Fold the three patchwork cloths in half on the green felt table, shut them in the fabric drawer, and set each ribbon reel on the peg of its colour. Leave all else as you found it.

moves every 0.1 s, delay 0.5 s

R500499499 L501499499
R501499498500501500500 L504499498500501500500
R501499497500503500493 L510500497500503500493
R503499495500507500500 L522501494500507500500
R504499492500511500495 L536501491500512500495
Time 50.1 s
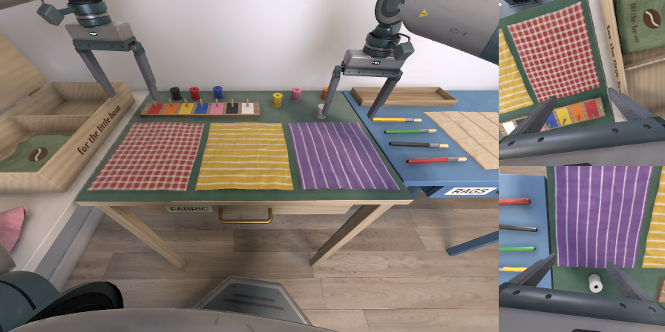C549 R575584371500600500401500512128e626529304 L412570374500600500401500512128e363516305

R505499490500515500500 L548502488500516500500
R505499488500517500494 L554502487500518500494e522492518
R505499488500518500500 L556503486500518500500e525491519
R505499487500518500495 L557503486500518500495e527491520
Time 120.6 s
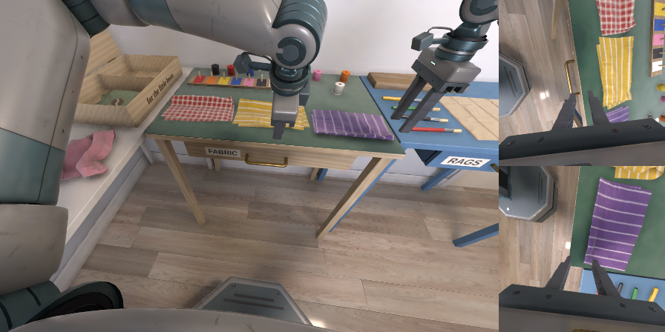C549 R605581354500600500512500599050e645525280 L517581348505593537511463592030e431507335

L497531488513500498500
L497534487514500498500
L498535489514500499500
L498536492512500499500
L499538497510500499500
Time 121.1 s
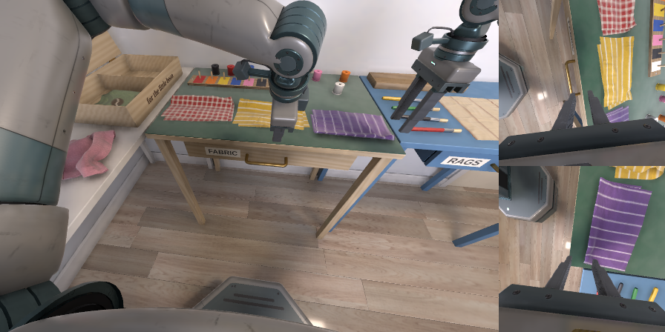C549 R605581354500600500512500599050e645525280 L517585346505591542510458590030e433508336

L499538502508500499500
L500538507505500499500e514529509
L501536512504500499500
L501533517
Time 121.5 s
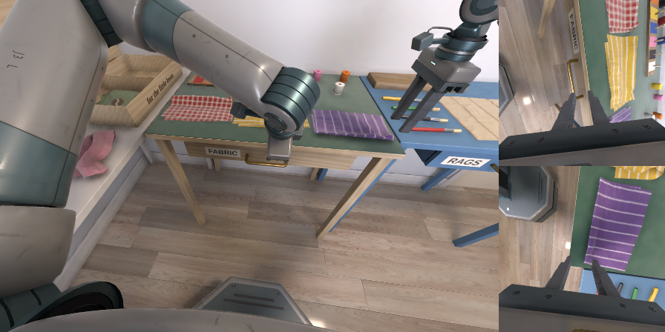C549 R605581354500600500512500599050e645525280 L517596343507583556510444582030e440513339

L501530520
L501523518
L500516513
L500508506
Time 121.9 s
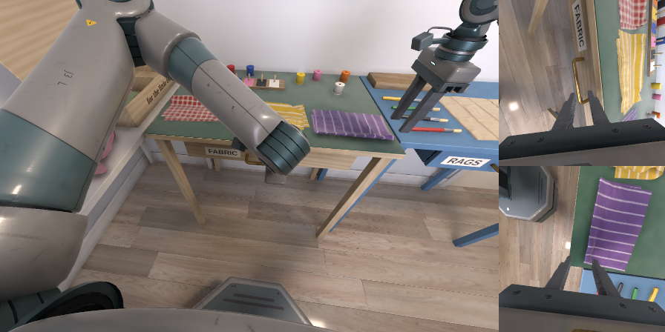C549 R605581354500600500512500599050e645525280 L517610344507577563509437577030e446522341

hold
hold
hold
L500499500500500500470
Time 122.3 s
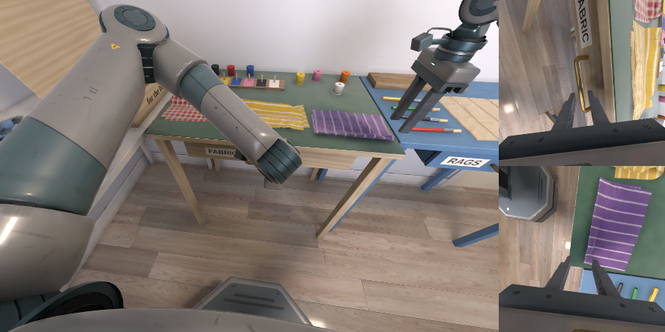C549 R605581354500600500512500599050e645525280 L517620351508577564509436576030e446530343

hold
hold
hold
hold
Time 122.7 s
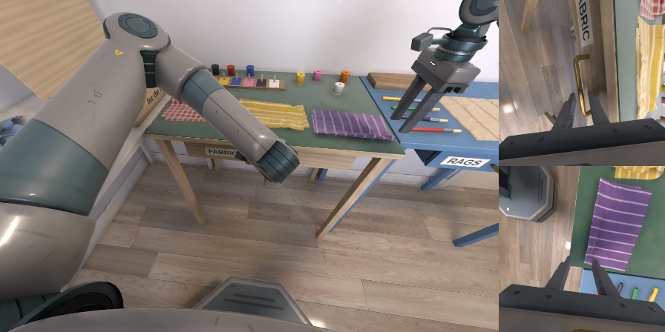C549 R605581354500600500512500599050e645525280 L517621351508577564509436576030e445531344

hold
L499498497499500500500
L499498494498500500500
L498499487496500501500
L497499480494501501500
L496499470491501501500
L495499465489501501500e499494498
L495499462488501502500e499495499
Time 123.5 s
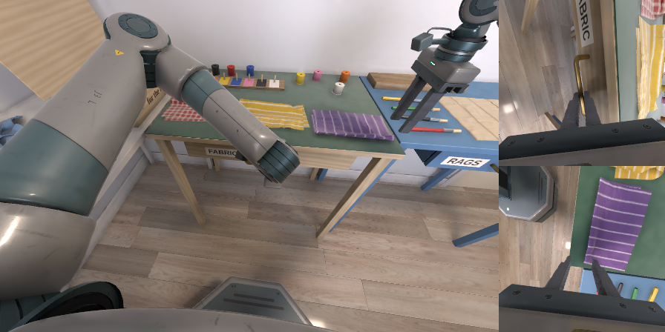C549 R605581354500600500512500599050e645525280 L517621351508577563509436576012e445531343

L495500462488501502500e500497499
L495500462488501502500e499500500
L495500462488501502500e499499500
L495500462487501502500
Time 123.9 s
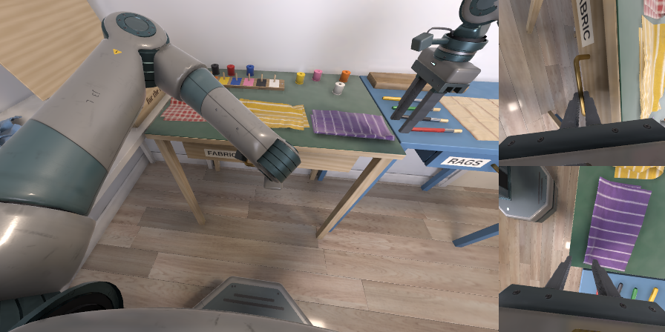C549 R605581354500600500512500599050e645525279 L517621347507580559509441580012e445530343

L495500462487501502500
L495500462487501502500
L495501461487501501500
L495501461487501501500
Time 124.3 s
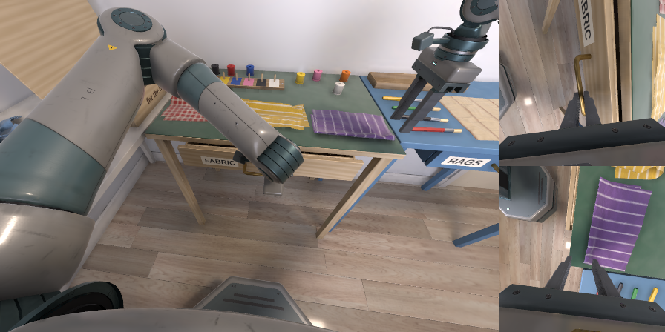C549 R605581354500600500512500599050e645525279 L516621337506587549510450586012e445529343

L495501462487501501500
L495501462487501502500
L495501462487501502500
L495502464488501502500
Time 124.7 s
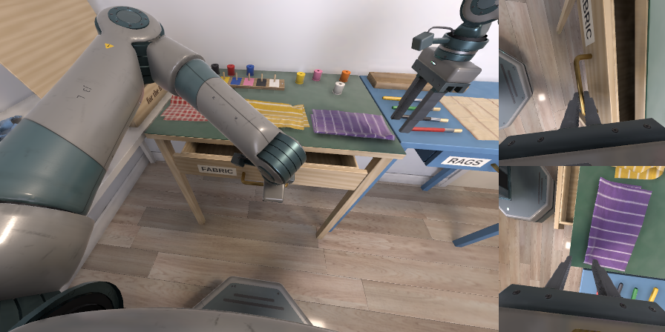C549 R605581354500600500512500599050e645525279 L514621326504592538510461592012e445528343

L496502467489501501500
L497502473490501501500
L497502479
hold
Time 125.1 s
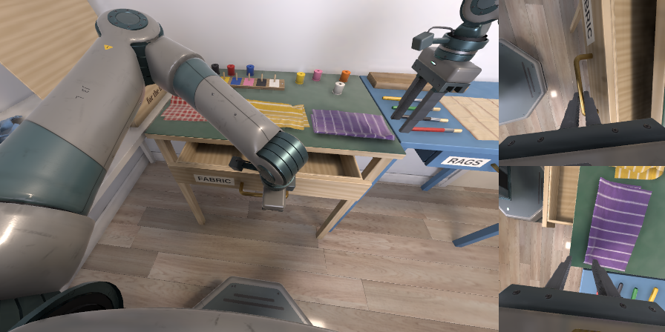C549 R605581354500600500512500599050e645525279 L513621315503597526511474596012e445529343

hold
hold
L499502492
hold
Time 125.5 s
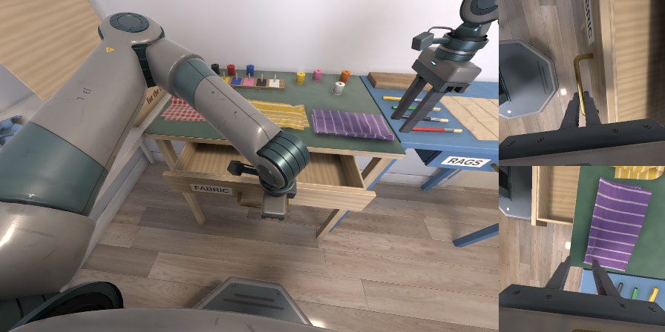C549 R605581354500600500512500599050e645525280 L512621308502598518511482598012e445531343

hold
L499502491
L499502489496501501500
L498502486
L498502483495501501500
L497502480495501500500
L497502478494501500500
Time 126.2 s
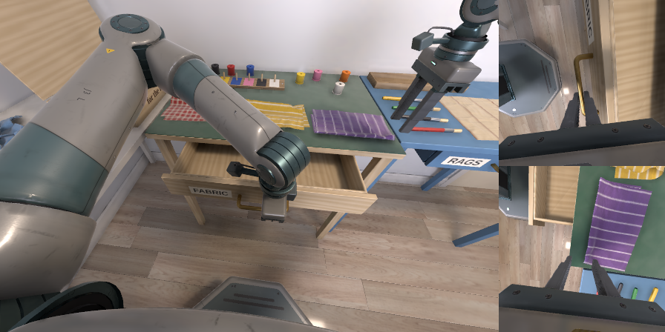C549 R605581354500600500512500599050e645525279 L512621307502599517511483598012e445531343

L497502476494501500500
L497502476494501501500
L497502476494501501500
L497502476494501501500
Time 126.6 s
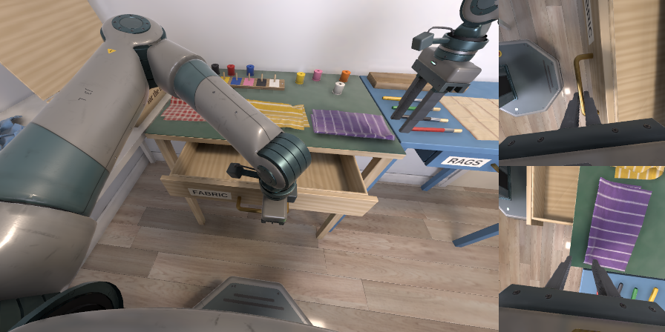C549 R605581354500600500512500599050e645525279 L512621304502599515511485598012e446531343

L497502476494501501500e506505500
L497502476494501500500e504504500
L497502476494501500500
L497502476494501500500
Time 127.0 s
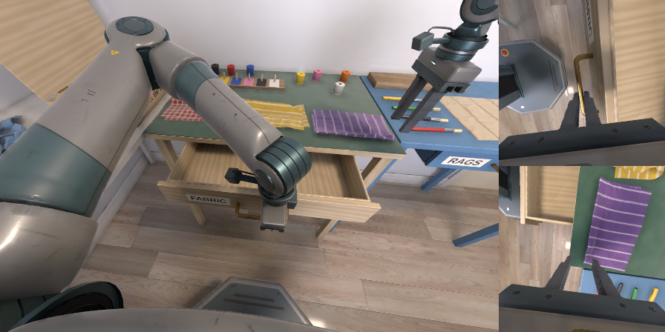C549 R605581354500600500512500599050e645525279 L511621298501599511511489599012e447532343

L497502476
L497502476494501501500
L497502477
L497502479494501501500
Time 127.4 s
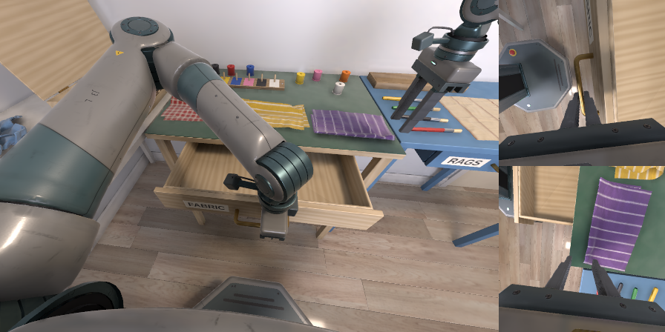C549 R605581354500600500512500599050e645525280 L510621294501600508511492599012e449532343

L498502483
L498502486
hold
hold
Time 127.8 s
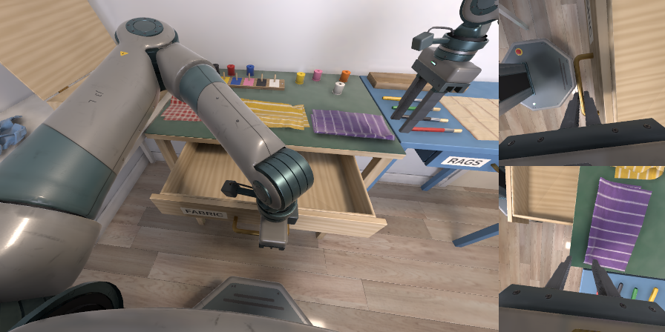C549 R605581354500600500512500599050e645525280 L510621288501600504511496599012e452532343

hold
L499502492
hold
hold
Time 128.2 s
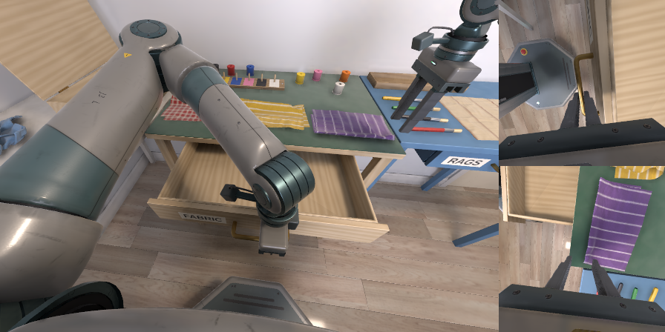C549 R605581354500600500512500599050e645525280 L509621286500600503511497599012e453533343

L499502495497501500510
L500501498
hold
L500498502
L499493500
L499485500
L499470499
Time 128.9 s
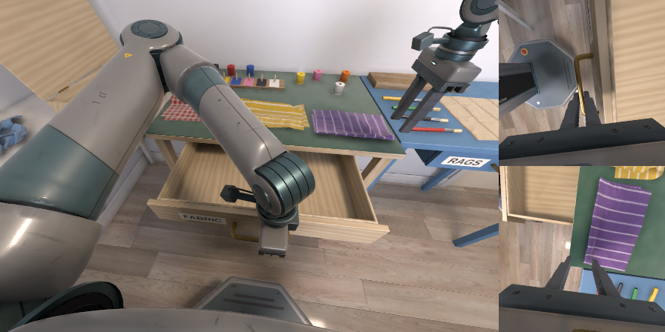C549 R605581354500600500512500599050e645525280 L509621285500600501512499599022e453533343

L499456500
L500446501
L501443504500500500503
L508448513
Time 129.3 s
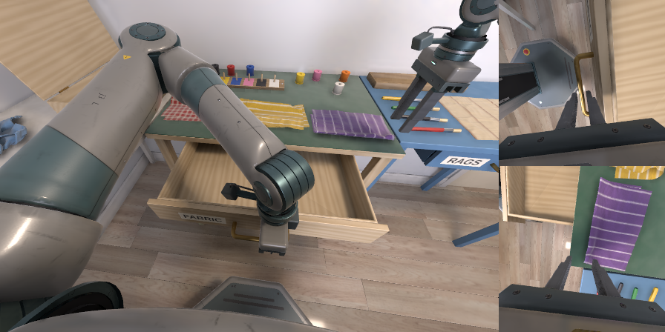C549 R605581354500600500512500599050e645525280 L510620285500600500512500599022e451532343

L514455525500500500503
L521466537
L525474545
L528480548
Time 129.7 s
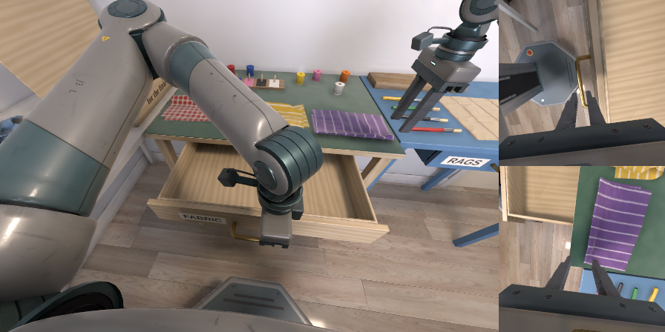C549 R605581354500600500512500599050e645525280 L510606286500600500512500599022e447520341

L528483549500500500504
L528484548
L528486549501500500503
L530489550
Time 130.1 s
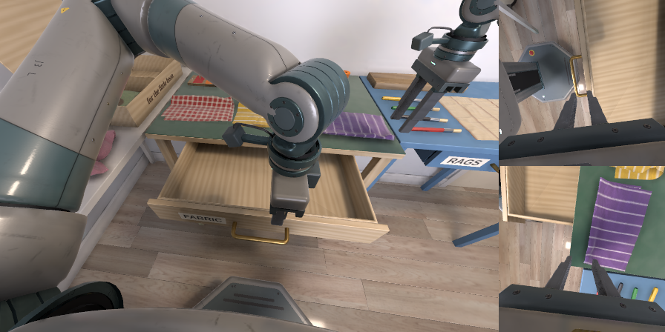C549 R605581354500600500512500599050e645525280 L515591295500600500512500599026e443515339

L531494551502500499504e519505500
R499500500 L531498551
R499502501 L531500551501499499503
R499505503 L531501550
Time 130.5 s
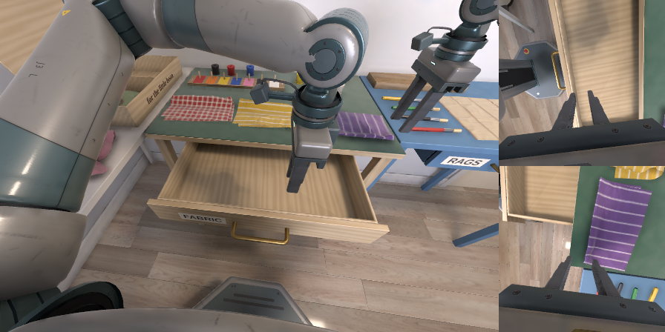C549 R605581354500600500512500599050e645525280 L525585311500600499512501599033e445516340

R500508505 L531501550501500500504
R500510506 L531502550
R500510507 L532502550502500500503e538509494
R500510507 L531502550e541509492
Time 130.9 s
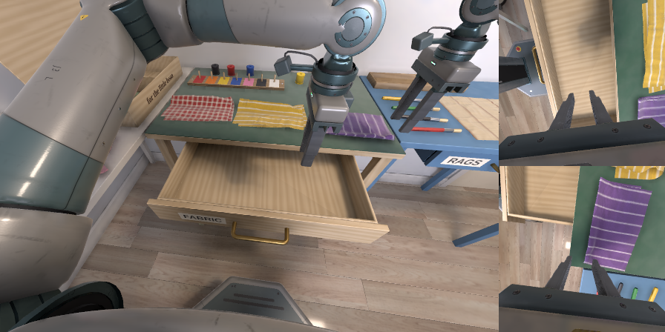C549 R605581354500600500512500599050e645525280 L535583329500600499512501599040e452519340

R500511508 L531502550502500499503e544508489
R500511507 L529505547
R500510507 L526510542
R499507505 L518514528
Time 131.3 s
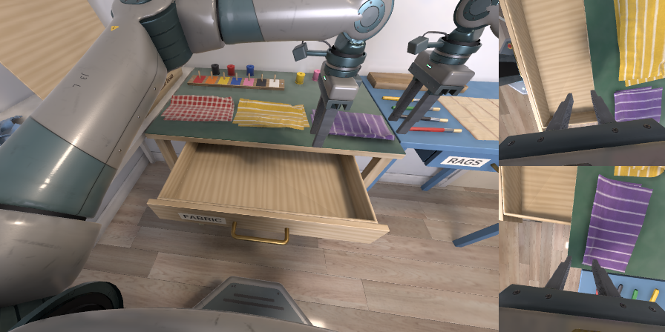C549 R605584356500600500512500599050e644526281 L546584346500600499512501599047e463522339

R499505503 L509516514
L502512504
R499500500
hold
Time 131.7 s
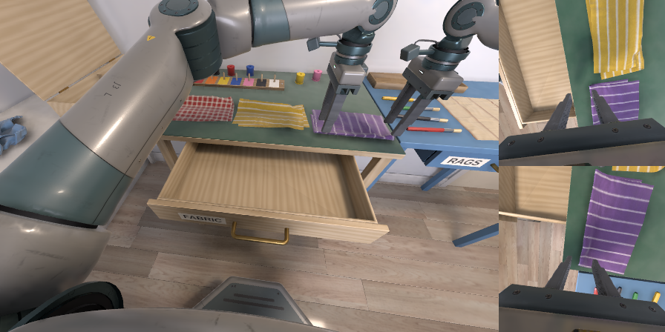C549 R605588359500600500512500599050e643528283 L557585364500600499512501599050e477526335

L500500499
hold
hold
R499500499 L499501499
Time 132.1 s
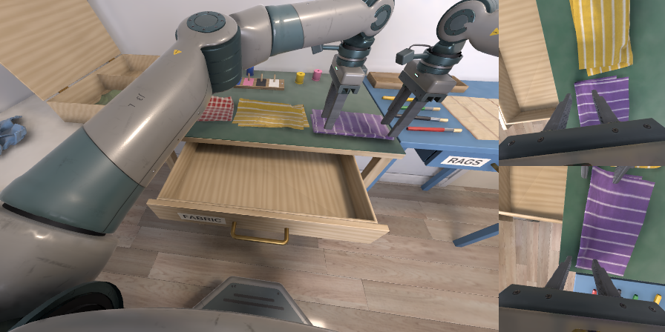C549 R605590360500600500512500599050e643529284 L559589368500600500512500599050e481529334

R499502499 L499503499
R499506499 L499506498
R499509499 L499509498
R498511499 L499511498
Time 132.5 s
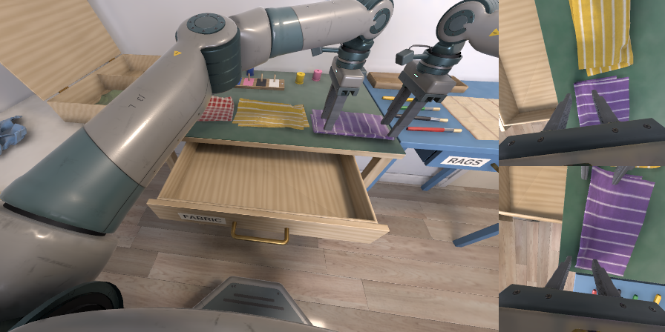C549 R605590360500600500512500599050e643529284 L560590368500600500512500599050e481529334

R498512499 L500512499
R498512499 L500512499
R499512499 L500512499
R499509499 L499510498
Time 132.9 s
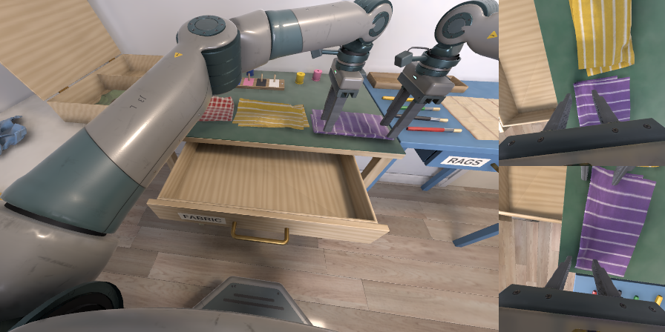C549 R605592360500600500512500599050e643530284 L560592368500600500512500599050e481530335

R499506500 L499506499
L499502499
L499500499
R499500499
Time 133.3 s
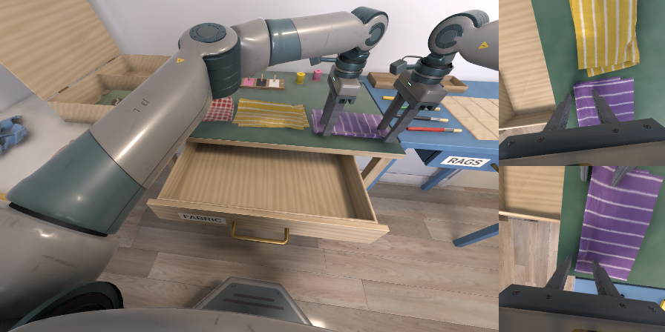C549 R605596360500600500512500599050e644532284 L560596368500600500512500599050e481533335

hold
hold
hold
hold
R499500499500500500493 L499500499499500500493
